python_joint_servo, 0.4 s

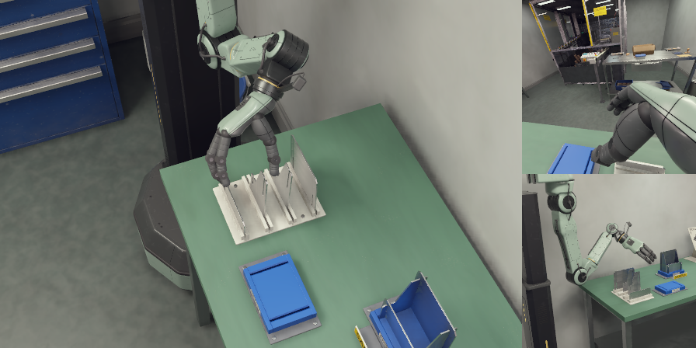R joints -12 2 132 -50 -99 98, 551 -77 260, 67 -9 -74, -10 -99 3, 85, tips 20 4 149, 27 107 150, 5 108 150, -16 109 145. Torso joints 776. Camera 1342 -367 1442, -54 22 -82, 36 93 1
arm.servo_j([-0.212, 0.028, 2.302, -0.875, -1.732, 1.703])
arm.gripper.move(0.085)
arm.move_thumb(0.020, 0.004, 0.149)
arm.move_index(0.027, 0.107, 0.150)
arm.move_middle(0.005, 0.108, 0.150)
arm.move_ring(-0.016, 0.109, 0.145)
torso.move(0.776)

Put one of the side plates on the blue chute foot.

arm.servo_j([-0.307, -0.006, 2.353, -0.846, -1.936, 1.570])
arm.gripper.move(0.053)
arm.move_thumb(0.020, 0.021, 0.149)
arm.move_index(0.027, 0.091, 0.150)
arm.move_middle(0.005, 0.090, 0.150)
arm.move_ring(-0.016, 0.091, 0.145)
